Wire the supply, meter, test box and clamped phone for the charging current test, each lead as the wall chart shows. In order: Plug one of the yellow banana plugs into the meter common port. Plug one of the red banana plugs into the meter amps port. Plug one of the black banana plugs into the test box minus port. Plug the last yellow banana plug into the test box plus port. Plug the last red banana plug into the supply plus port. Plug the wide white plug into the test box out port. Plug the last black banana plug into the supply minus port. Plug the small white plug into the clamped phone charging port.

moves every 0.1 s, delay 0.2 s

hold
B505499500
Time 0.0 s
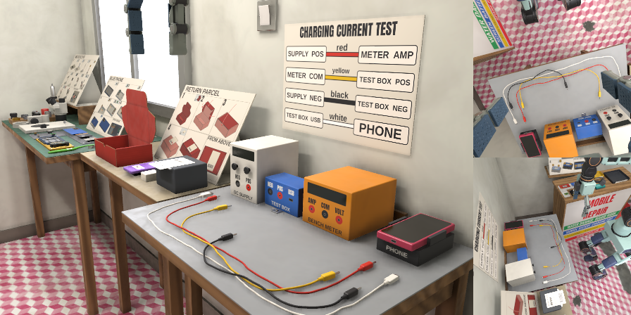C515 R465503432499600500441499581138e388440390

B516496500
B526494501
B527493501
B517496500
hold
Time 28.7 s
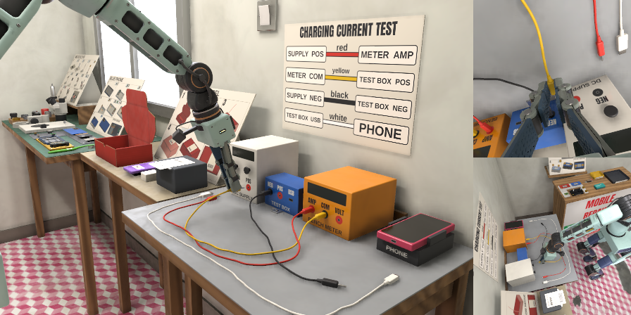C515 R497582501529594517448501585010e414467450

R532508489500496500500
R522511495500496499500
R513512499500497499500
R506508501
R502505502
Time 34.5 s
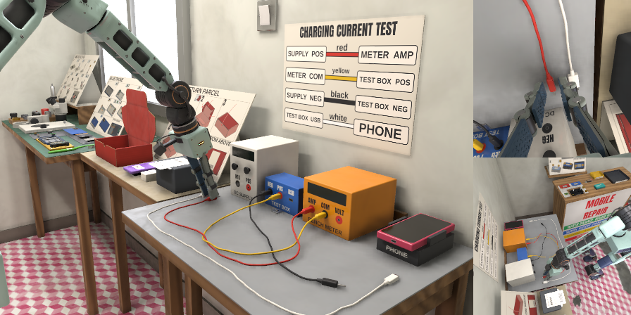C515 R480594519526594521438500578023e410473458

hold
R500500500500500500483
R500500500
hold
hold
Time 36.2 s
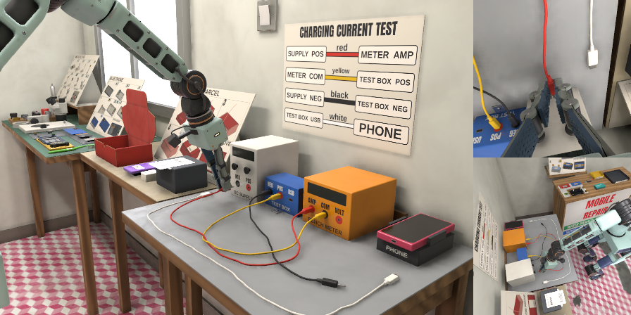C515 R491586513526594522437499578010e415470453

R506501501
hold
hold
hold
R503501501
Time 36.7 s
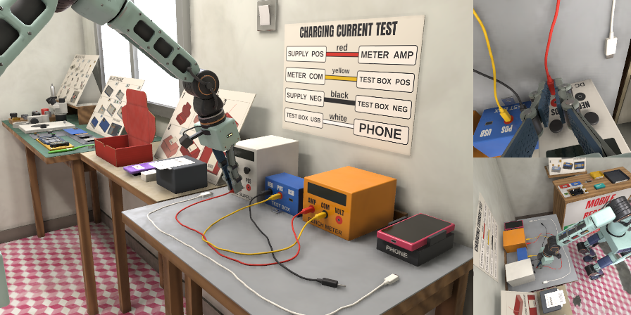C515 R497586510526594522436499577010e420471452

R506501502
R506501502
R505500502
R504500503
R504500504
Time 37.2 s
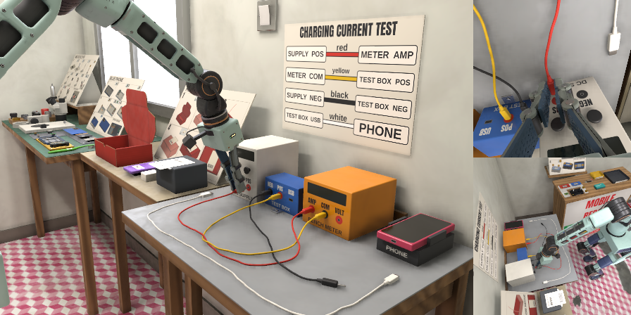C515 R499587511526594522436499577010e421472452

R505500505
R508501506501500499500
R509501508
R510501508
R510501508501500498500
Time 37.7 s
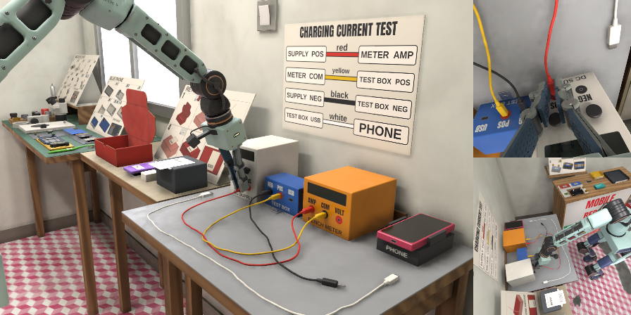C515 R501587513526594523436499577010e422474454

R507501505502500498500
R502501502502500498500
R499500499500500500500
R499500498
hold
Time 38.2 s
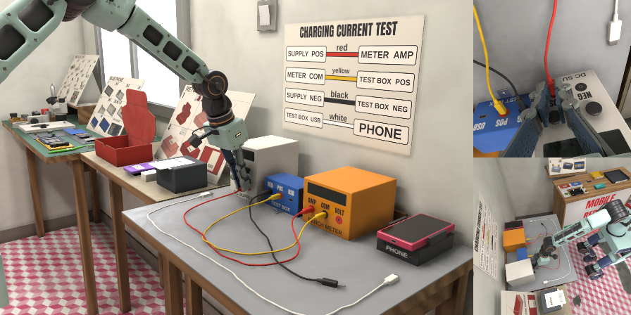C515 R502587514526594523436499577010e423475454

hold
R499500499499500500513
hold
hold
hold
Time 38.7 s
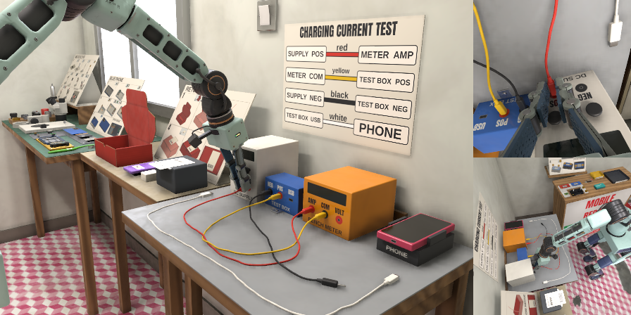C515 R501587513526594522436500577017e423474454

R498496499500500501505
R494488496
R484483499
R468484508
R457492517500501500500
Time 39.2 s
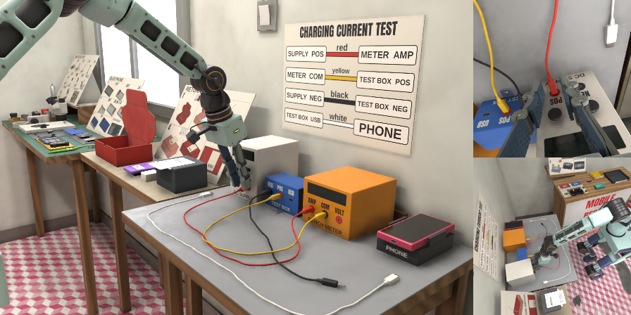C515 R500583512526594522436499577028e422473453

R456502520
R460509520499501500500
R467512517499501500500
R476511513
R485508508500501500500
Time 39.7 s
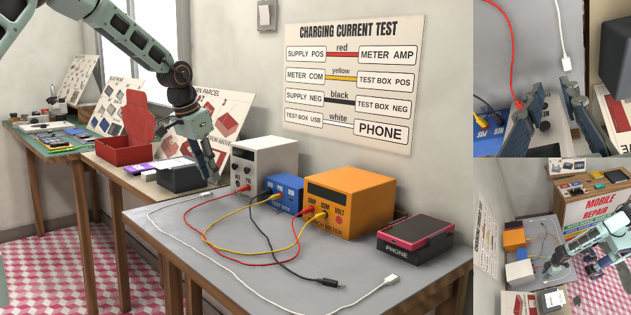C515 R478582522526594521437500578028e408469455

R491504504
R496502501
R499501501
hold
hold
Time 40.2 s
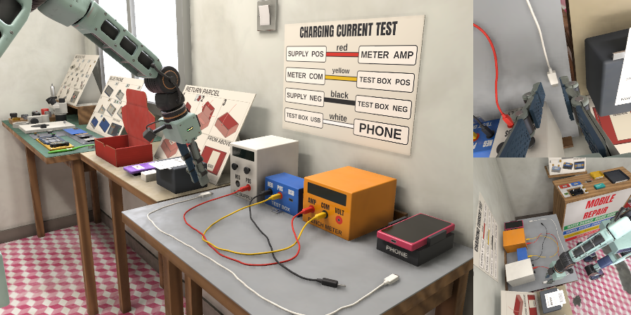C515 R472585525527594521438500578028e403471458

hold
R503505502
R505512504
R505518505
R504519504
R503515502
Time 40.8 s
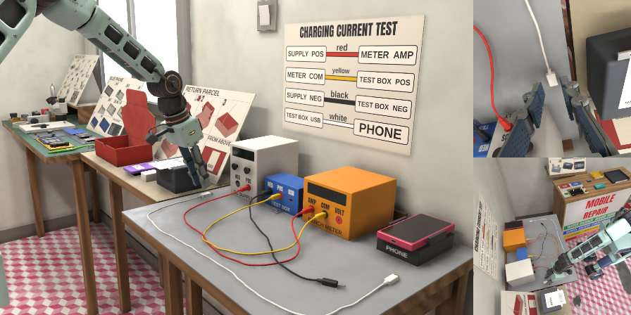C515 R474589526526594521438500578028e404473459

R501510501
R500505500501499499500
hold
R500500500500500500500
R500500500500501500481
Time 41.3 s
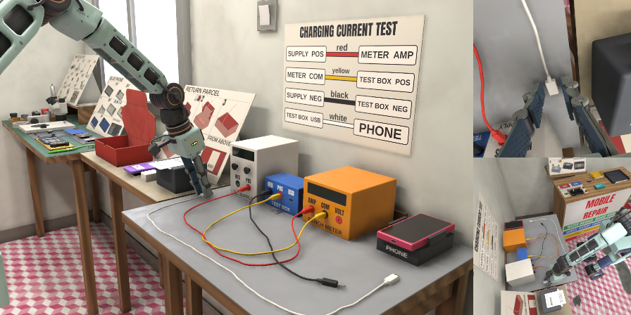C515 R475595527527594521437500578028e406477462

R500500500
hold
hold
hold
hold
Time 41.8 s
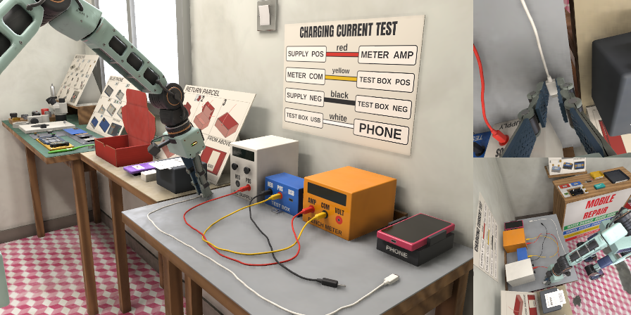C515 R475595527527594521438500578015e406477462

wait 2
R504491499
R509481498
R517471493e504489490
R525468487e508488488
R533474477
R538486468
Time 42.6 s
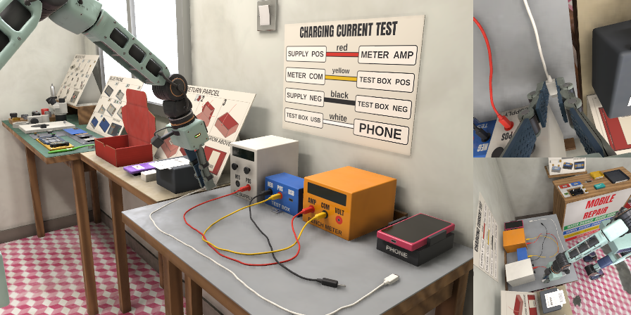C515 R478588525527594521438500578015e407474459

R540496463500501500500
R540499461
R540500461500501500500
R539500461500501500500
R538500463499502500500
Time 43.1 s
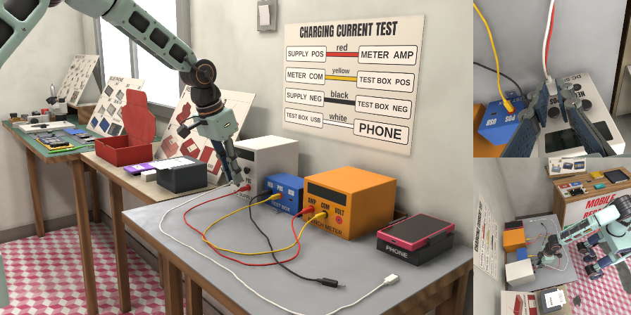C515 R498580509527594521439500579015e418468450

R537502465
R532506473e521507493
R525510482e518509497
R515512492e513509500
R507511499e508508502
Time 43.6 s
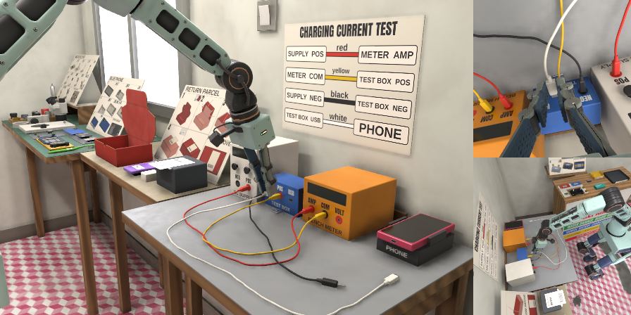C515 R518582490527594520440500580015e432469443

R502506502e503504503
R501502501e501502502
hold
hold
hold
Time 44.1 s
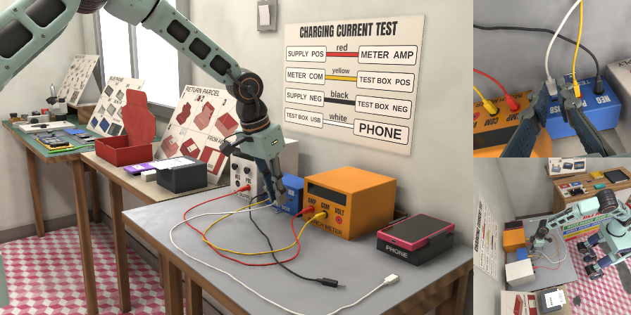C515 R522586488528594520440500580015e436472443

R503501501
R506501501
R506501501
R505500502
R504500503
R503501503
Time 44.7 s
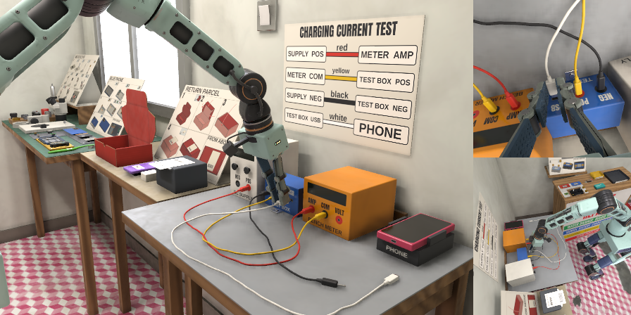C515 R524586488528594520440500580015e437473443

R505500504501500499500
R507500505
R508501506502500499500
R509501507
R509501507502500497500
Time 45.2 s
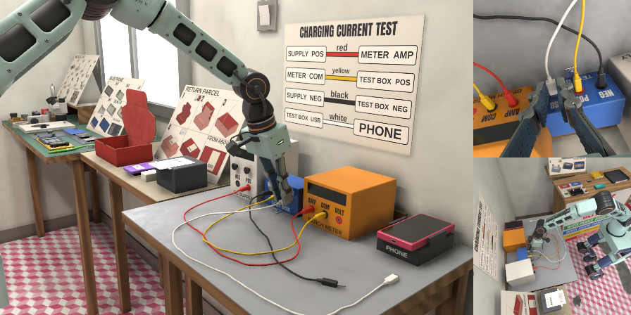C515 R525586489527594520440500580015e438475444

hold
R502500502501500498500
R499500500500500500500
R498499499
hold
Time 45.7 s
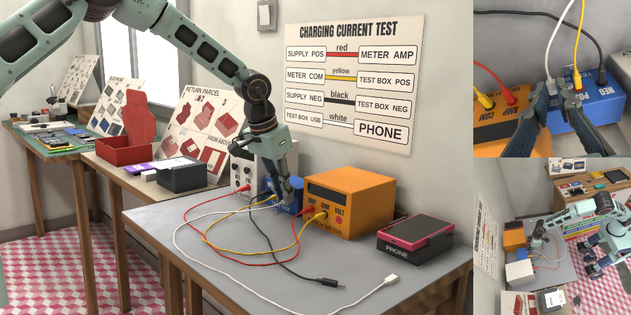C515 R526586490528594521440500580015e438475444

hold
R498500499499500501513
hold
hold
hold
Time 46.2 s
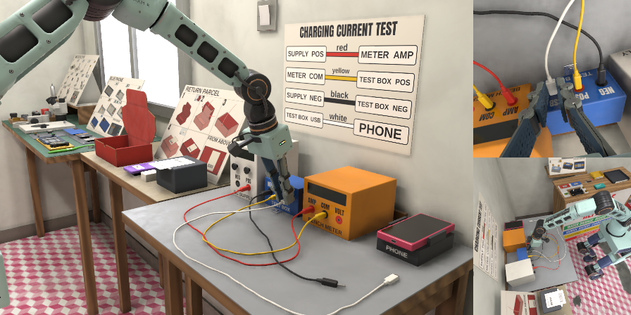C515 R526586490528594521441500580017e438475444

R499496499500500500495
R496489496
R495484486
R498484471500502500500
R502488457500506500500
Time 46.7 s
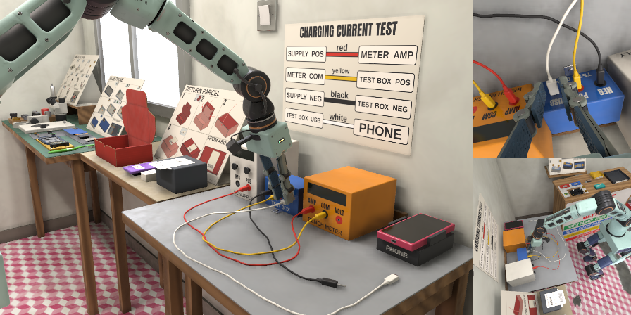C515 R525584489527594520440500580023e437474443

R505494451500512500500
R507499449500518500500
R508501450500521501500
R508500448499524501500e495498503
R509500447499527500500e494501507
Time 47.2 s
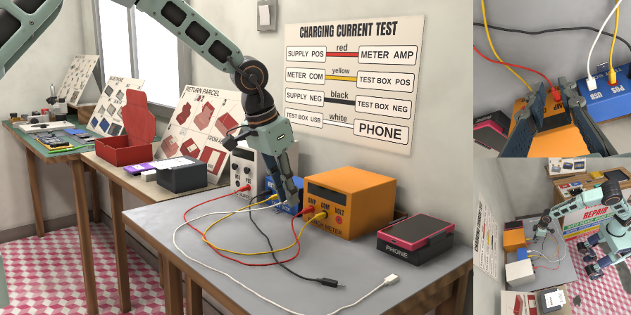C515 R526579467531594516455500589023e434465435

R508500450499527500500e497503507
R508501448500528500500e500506508
R507503449500527500500e504508508
R507507453499525500500
R507510458499523501500
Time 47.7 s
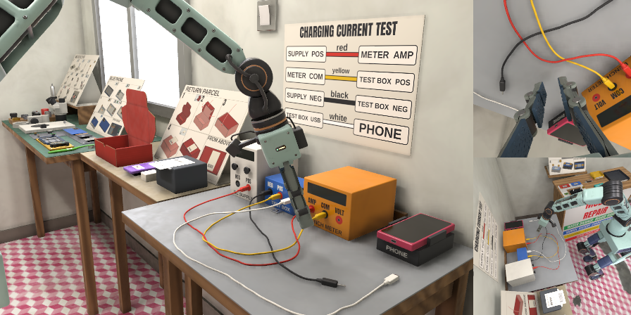C515 R530579439534594500502499600023e433465436

R505511467499520500500
R503509476499514500500
R502507485
R502504492500502500500
R500502497
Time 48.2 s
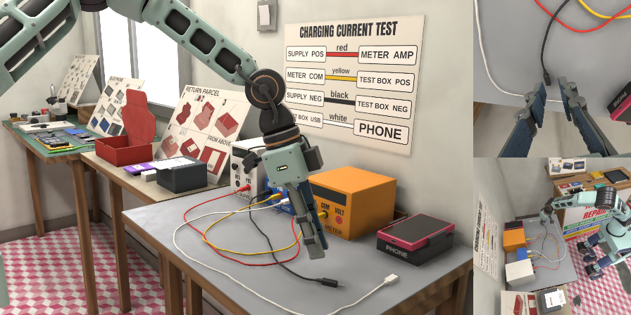C515 R533584419531594486540500592023e438471440

R500501499
hold
hold
hold
R503506499
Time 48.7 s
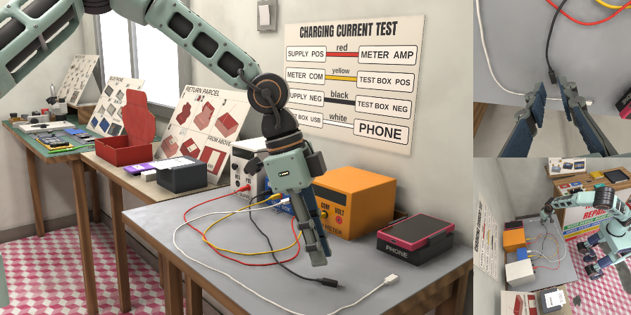C515 R533585416530594486542500591023e439472439

R506512498
R506518498
R505519499500501499500
R503516500
R501511500
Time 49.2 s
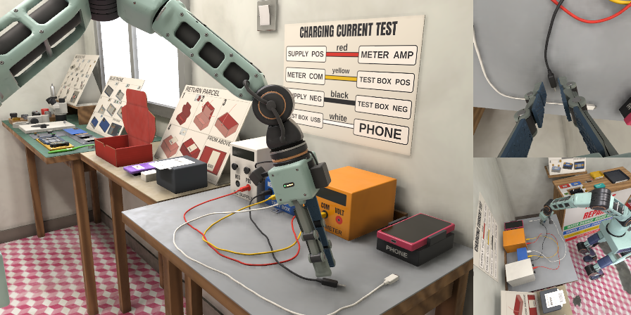C515 R535591416530594486542500591023e442475439

R500505500
hold
hold
R500500500500500500483
hold
hold
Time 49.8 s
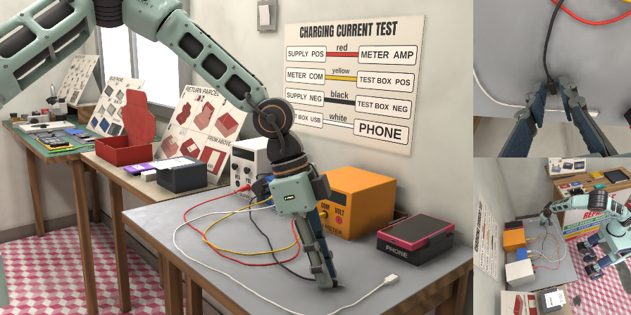C515 R536595416531594485543500590023e445477440

hold
hold
hold
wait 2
R497492505
R494482511
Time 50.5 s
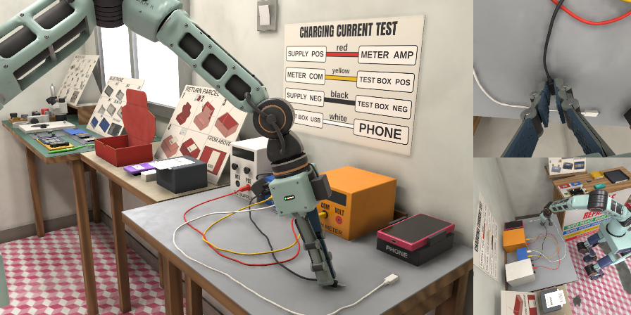C515 R536595416531594485543500590010e445477440

R489472520500499500500
R485469528500498500500
R479476538499494500500
R476487545499490500500
R475495550500487500500e472492510
